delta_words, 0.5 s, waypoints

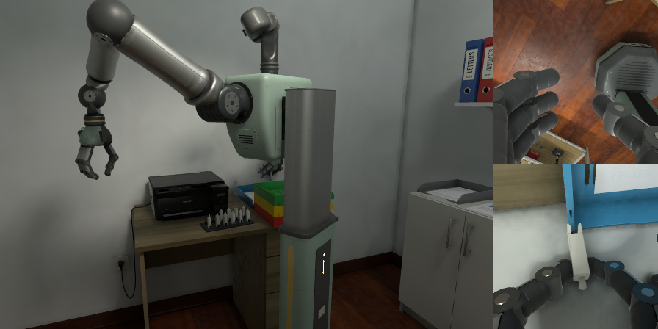R 164 460 2041, -25 86 44, -92 -7 -38, 6, tips 0 -9 142, 23 78 145, 0 15 146, -23 78 145. L -465 210 964, 0 100 -1, 63 0 78, 31, tips 0 25 145, 23 -23 146, 0 -24 147, -23 -23 146. Base. Camera 582, 0 19 98, 100 1 0

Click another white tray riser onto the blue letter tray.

R right 2 down 32 tipaway 0 close 6t500527483i500500500m500452464r500500500 L down 1 tipaway 0 close 1t500500500i500500500m500500500r500500500 B500500500
